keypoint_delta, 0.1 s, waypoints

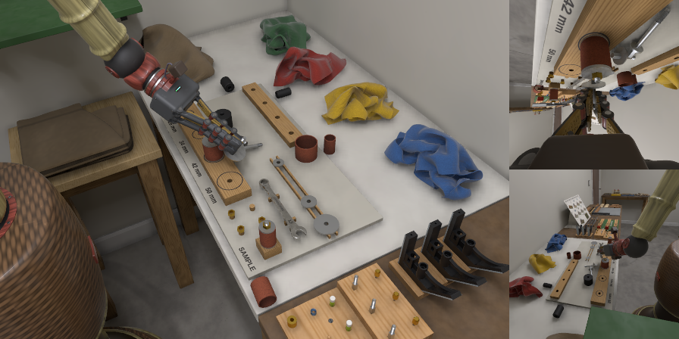R -89 601 717, 76 54 -37, 47 -4 88, 7. Base. Camera 705, -5 69 72, 100 7 0

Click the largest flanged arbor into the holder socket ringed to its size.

R474529485533445503525445493 B500500500
